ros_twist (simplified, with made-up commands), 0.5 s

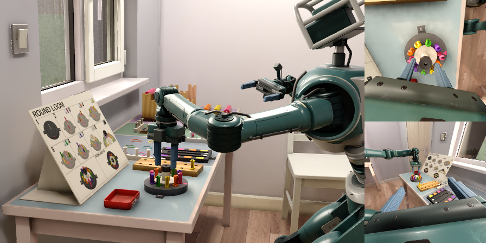R 327 -253 989, 51 86 -7, 83 -47 28, 110. L 510 235 823, 1 0 -100, -97 26 -1, 47. Base. Camera 20 1576 1259, 30 -93 -21, -95 -32 2

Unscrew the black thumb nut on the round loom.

right_twist: {linear: {x: 0.000, y: 0.000, z: 0.000}, angular: {x: 0.00, y: 0.00, z: 0.00}}
right_gripper: {position: 0.110}
left_twist: {linear: {x: -0.001, y: 0.000, z: -0.021}, angular: {x: 0.01, y: 0.01, z: 0.00}}
left_gripper: {position: 0.047}
cmd_vel: {linear: {x: 0.000, y: 0.000}, angular: {z: 0.000}}
